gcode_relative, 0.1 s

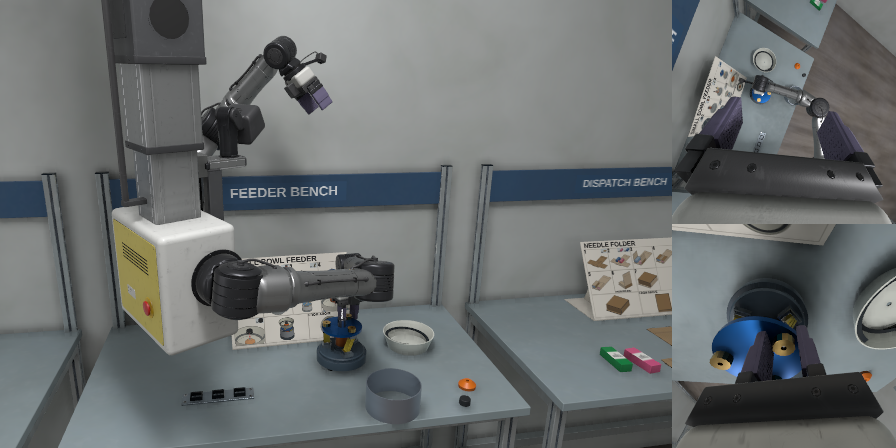R 568 7 138, 0 0 -100, 98 -21 0, 32. L 470 45 803, 50 -32 -80, -27 -94 20, 94. Base. Camera -470 -1156 922, 62 73 -29, 77 -64 2

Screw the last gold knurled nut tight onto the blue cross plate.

T1 G91 G1 X-0.4 Y0.0 Z0.6 A0.0 B0.0 C9.4 S38.5
